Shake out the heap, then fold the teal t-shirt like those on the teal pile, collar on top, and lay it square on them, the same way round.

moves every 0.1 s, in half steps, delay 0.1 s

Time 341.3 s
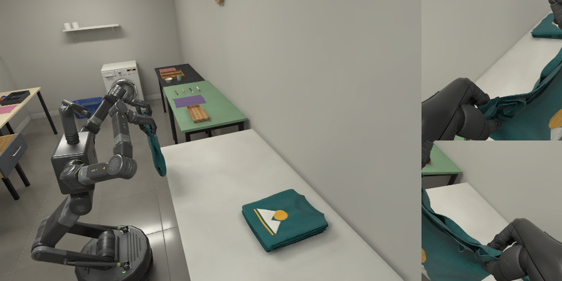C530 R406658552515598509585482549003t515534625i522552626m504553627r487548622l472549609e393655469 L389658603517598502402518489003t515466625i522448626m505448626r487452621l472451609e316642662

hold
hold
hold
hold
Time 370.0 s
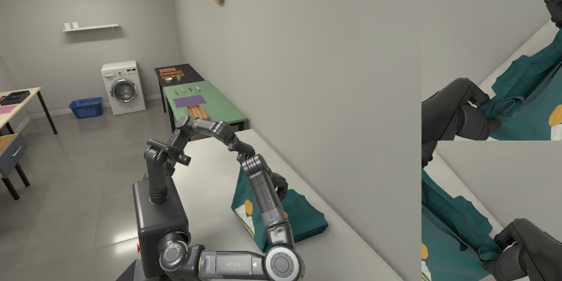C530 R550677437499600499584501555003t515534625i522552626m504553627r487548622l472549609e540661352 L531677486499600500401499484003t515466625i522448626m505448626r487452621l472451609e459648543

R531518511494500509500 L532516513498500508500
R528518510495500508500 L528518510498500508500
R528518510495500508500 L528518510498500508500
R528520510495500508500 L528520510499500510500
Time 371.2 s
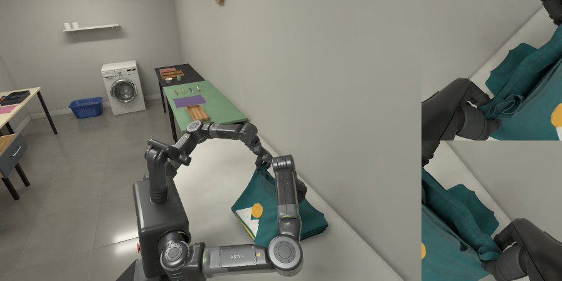C530 R569690444483598489582520553003t515534625i522552626m504552627r487548622l472549609e543666363 L549690493480598497403480485003t515466625i522449626m505448626r487452621l472451609e472654537

R525524510496500505500 L525524510500500507500
R525526510494500506500 L525524510500500507500
R524526508494500506500 L525526510500500507500e524508482
R524526508496500505500 L524526508499500506500
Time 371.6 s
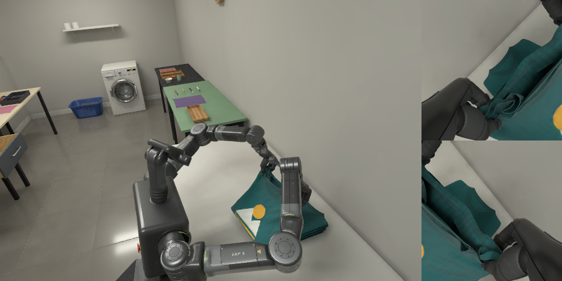C530 R574696446479597486581525553003t515534625i522552626m504552627r487548622l472549609e544669368 L555696496475597496405474485003t515466625i522449626m505448626r487452621l472451609e477657534

R523524509498500504500 L522524508499500506500
R519524507498500504500 L517522508499500506500
R513516506498500504500 L513516506
R506506501 L507508503499500503500
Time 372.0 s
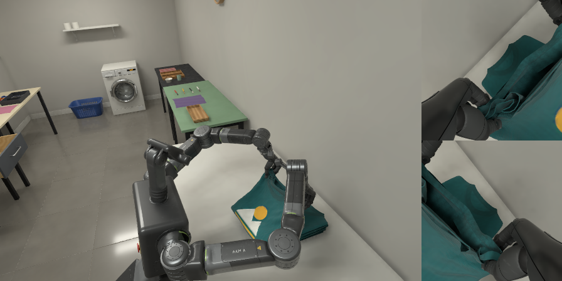C530 R579701448475596484580530552003t515534625i522552626m504552627r487548622l472549609e544671372 L560701497471595495406470485003t515466625i522449626m505448626r487452621l472451609e481659531

hold
hold
hold
R499498498 L497496499
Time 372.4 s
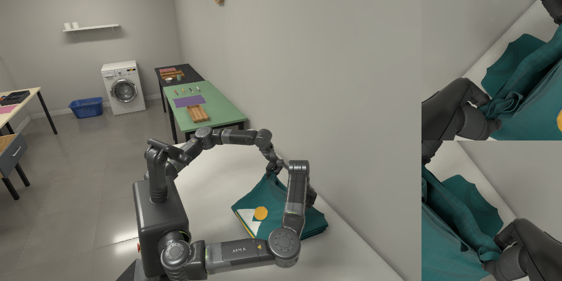C530 R580702449474595483580531552003t515534625i522552626m504552627r487548622l472549609e545671373 L561702498469595495406469485003t515466625i522449626m505448626r487452621l472451609e482660531

hold
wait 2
L499496498
hold
hold
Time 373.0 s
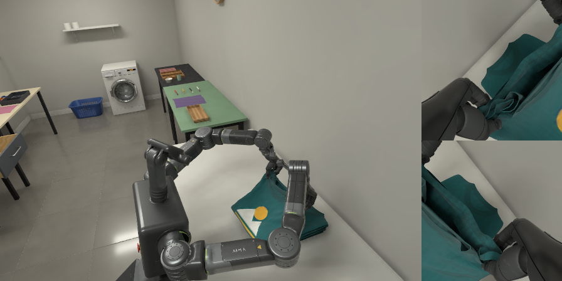C530 R580702448474595483580531552003t515534625i522552626m504552627r487548622l472549609e545671373 L561702498469595495406469485003t515466625i522449626m505448626r487452621l472451609e482660531

hold
R503502501 L504502502
R509508503 L508508505
R517516508 L516516506
R523520509 L523520509
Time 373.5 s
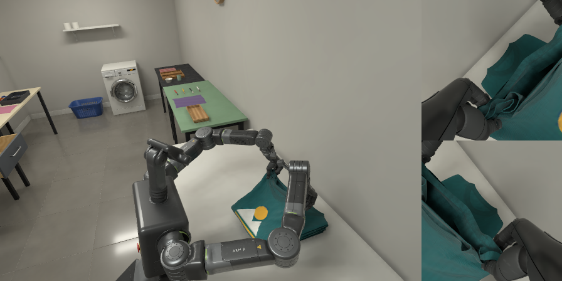C530 R581703449474595483580531552003t515534625i522552626m504552627r487548622l472549609e545671374 L562703498469595495406469485003t515466625i522449626m505448626r487452621l472451609e482660530

R524522508 L525522510
R524522508 L525522510
R525522510 L525522510
R525522510 L524522511
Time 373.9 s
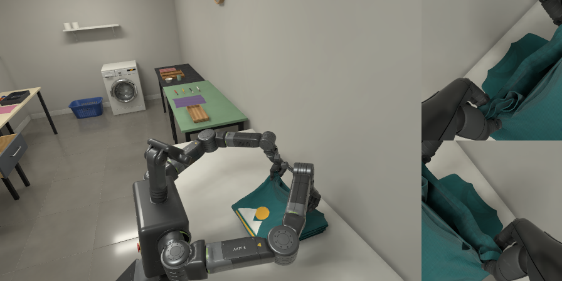C530 R586708451474595483580531552003t515534625i522552626m504552627r487548622l472549609e545673377 L567708500469595495406469485003t515466625i522449626m505448626r487452621l472451609e486663528

R525522510 L525522510
R524522508 L524522511
R524522508 L524524508
R524522508 L524522508
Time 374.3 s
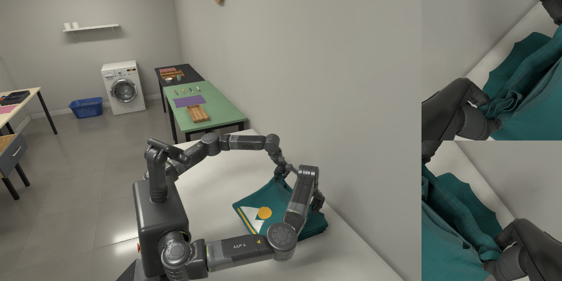C530 R591713453474595483580531552003t515534625i522552626m504552627r487548622l472549609e544675382 L573713502469595495406469485003t515466625i522449626m505448626r487452621l472451609e489666524

R522522508 L523522509502500499500
R522522508 L521520510
R522520508501500497500 L520520509501500497500
R522520508 L520520506
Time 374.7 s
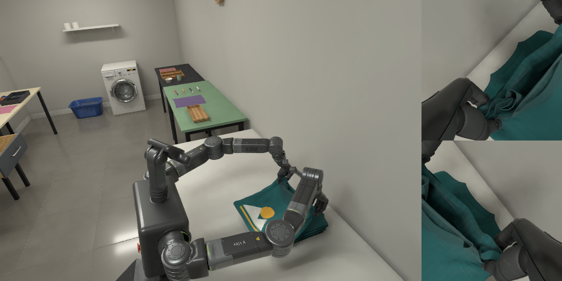C530 R597718455474595483580531552003t515534625i522552626m504552627r487548622l472549609e544677387 L578718504469595495406469485003t515466625i522449626m505448626r487452621l472451609e492670520

R520520509501500497500 L520520506501500497500
R519520507501500497500 L520518509502500496500
R520520506502500496500 L520520509
R519520504 L519520507501500497500
